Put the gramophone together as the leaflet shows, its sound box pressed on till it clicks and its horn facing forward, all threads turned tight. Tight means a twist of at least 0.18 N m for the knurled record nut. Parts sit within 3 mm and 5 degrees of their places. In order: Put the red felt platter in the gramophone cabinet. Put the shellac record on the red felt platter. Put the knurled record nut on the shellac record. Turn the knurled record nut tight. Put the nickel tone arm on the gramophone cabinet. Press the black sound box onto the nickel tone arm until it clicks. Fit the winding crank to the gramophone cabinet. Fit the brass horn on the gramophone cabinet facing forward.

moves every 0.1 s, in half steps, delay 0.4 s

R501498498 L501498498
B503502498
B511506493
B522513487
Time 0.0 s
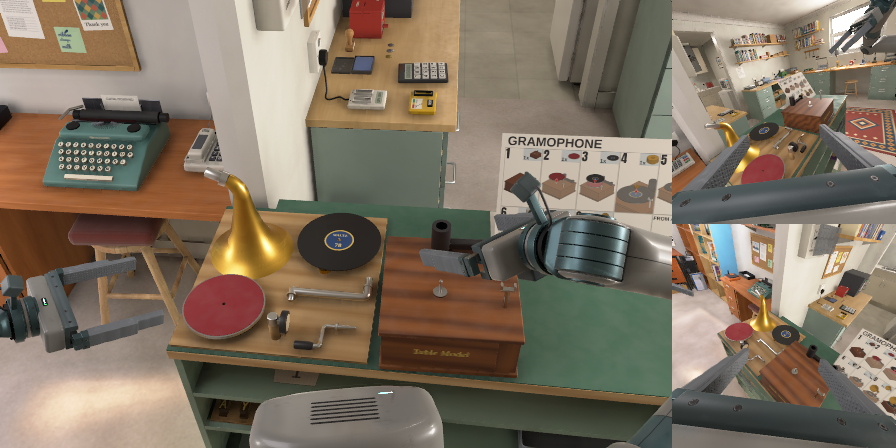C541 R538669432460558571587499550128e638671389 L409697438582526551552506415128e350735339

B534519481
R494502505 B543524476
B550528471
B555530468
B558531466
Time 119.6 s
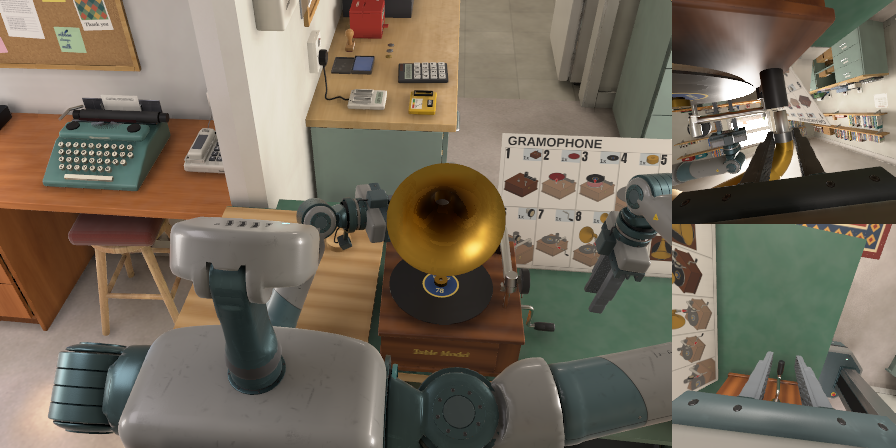C541 R610743463483599502489500401040e633672377 L544713505597511523477499597034e441763439

L499502494
L501506491
L501510491
L500512493
L498512496
L497512498
hold
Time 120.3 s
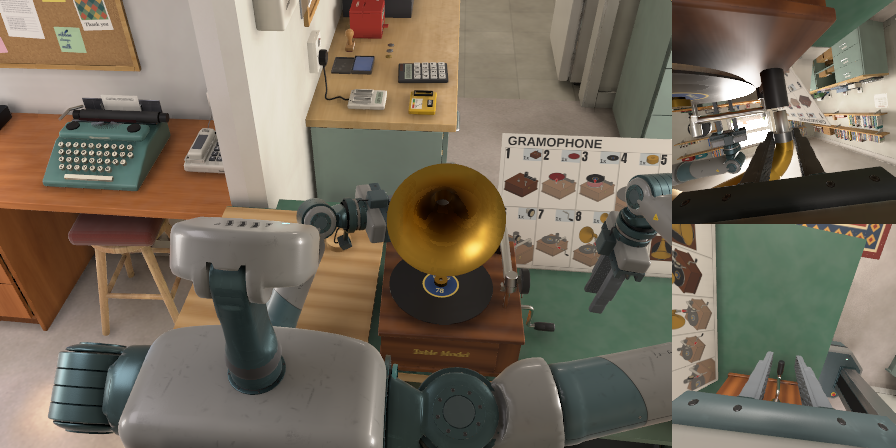C541 R610743463483599502489500401040e633672377 L544714504597511523477499597034e441764438

hold
hold
hold
L497504498
L497510498
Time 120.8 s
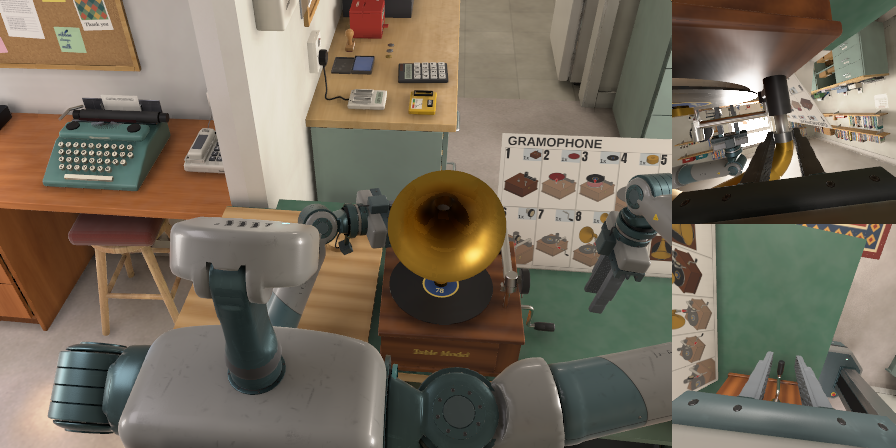C541 R610743463483599502489500401040e633672377 L544716504597511523477499597034e441765437

L497520498
L497524498
L497528498
L497526498
L498522499
L498514499
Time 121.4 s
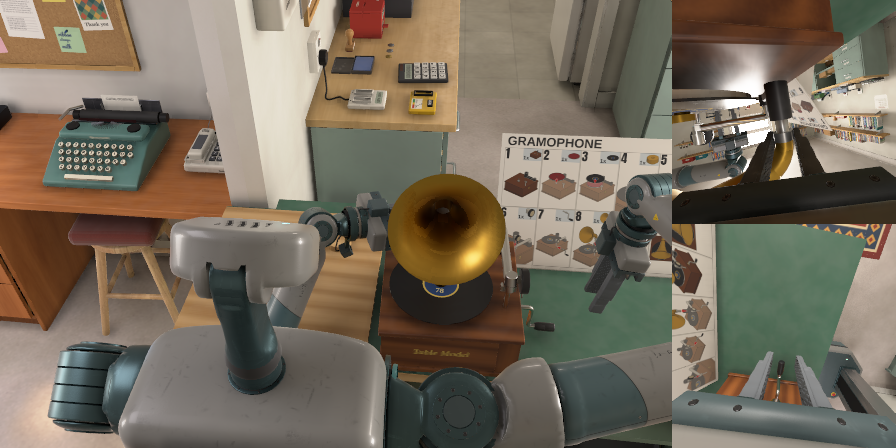C541 R610743463483599502489500401040e633672377 L544719504597511523477499597034e440766435

hold
L497502498
hold
hold
L497502498502500501526
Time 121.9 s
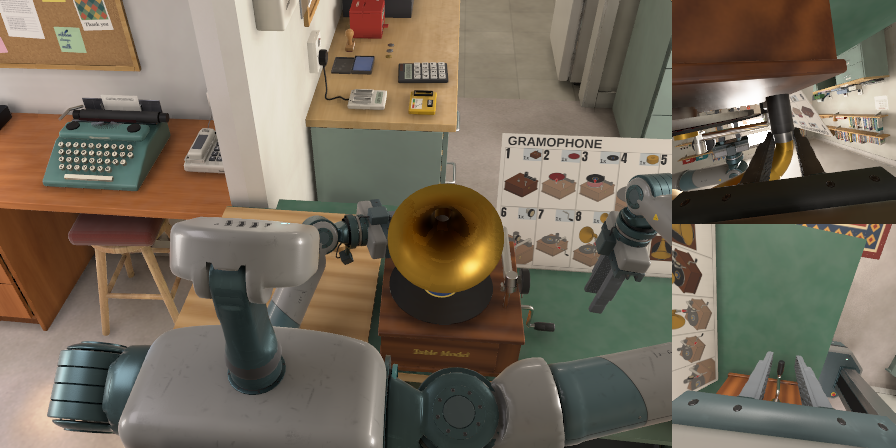C541 R610743463483599502489500401040e633672377 L544723504597511523477499597034e439768433

hold
hold
hold
L489496495
L471494490
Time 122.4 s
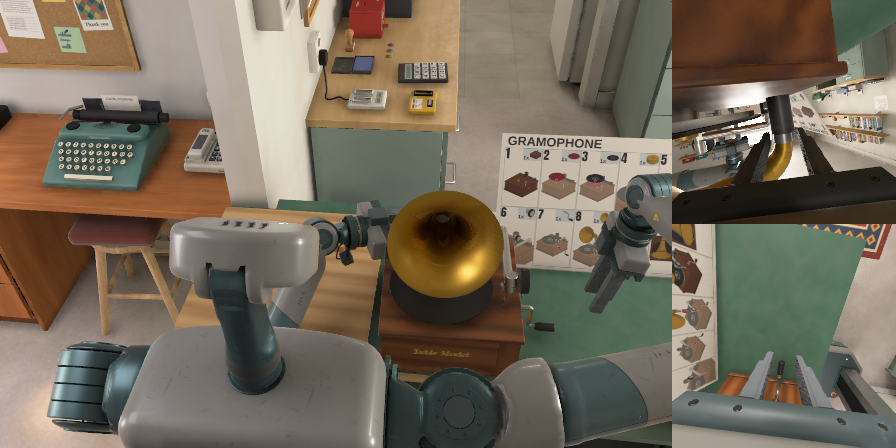C541 R610743463483599502489500401040e633672377 L544724504597511524477498597060e439768433

L447490485
L423486481
L405472476e439514504
L391454471
L391440471
L403438475
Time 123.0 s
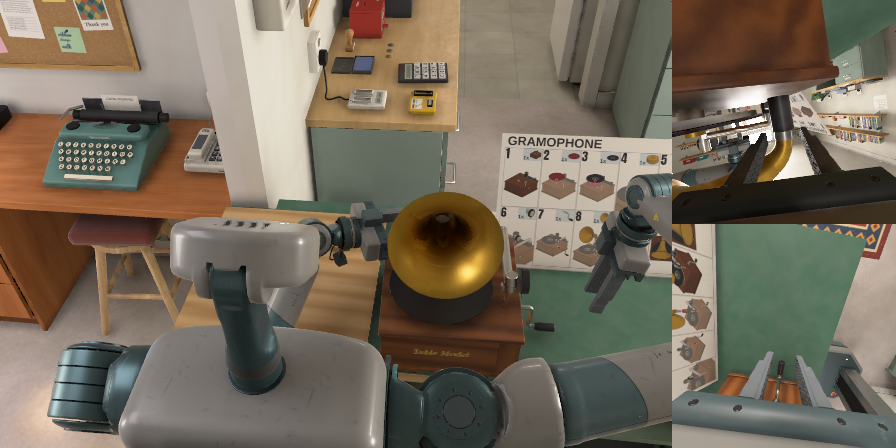C541 R610743463483599502489500401040e633672377 L538723502597511524476498597060e435770432

L429450480
L457468488
hold
hold
hold
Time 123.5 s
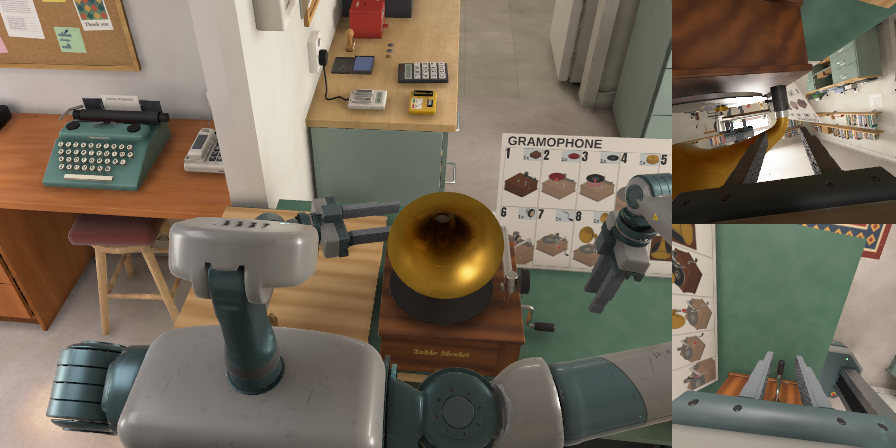C541 R610742463483599502489500401040e633672377 L519714498596511524476498597060e423771435

L497498498
hold
hold
hold
hold
